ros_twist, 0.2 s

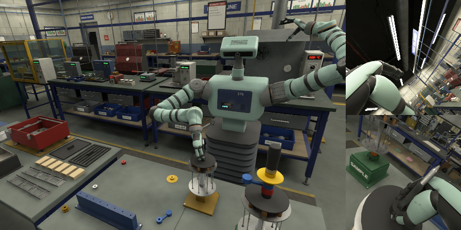R 445 -64 272, -4 27 -96, 99 13 0, 20, tips 13 22 104, 20 54 105, 6 56 105. L -152 209 791, -39 -78 -50, 25 43 -87, 81, tips 13 10 103, 18 -89 104, 3 -90 105. Base. Camera 1185 167 812, -82 -42 -39, -44 90 -4

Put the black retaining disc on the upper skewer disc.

right_twist: {linear: {x: 0.002, y: 0.003, z: 0.002}, angular: {x: 0.00, y: 0.00, z: 0.00}}
right_gripper: {position: 0.022}
right_thumb: {thumb_x: -0.009, thumb_y: -0.107, thumb_z: 0.034}
right_index: {index_x: 0.009, index_y: 0.051, index_z: 0.015}
right_middle: {middle_x: 0.003, middle_y: 0.057, middle_z: 0.021}
left_twist: {linear: {x: 0.000, y: 0.000, z: 0.000}, angular: {x: 0.00, y: 0.00, z: 0.00}}
left_gripper: {position: 0.081}
left_thumb: {thumb_x: 0.000, thumb_y: 0.000, thumb_z: 0.000}
left_index: {index_x: 0.000, index_y: 0.000, index_z: 0.000}
left_middle: {middle_x: 0.000, middle_y: 0.000, middle_z: 0.000}
cmd_vel: {linear: {x: 0.000, y: 0.000}, angular: {z: 0.00}}
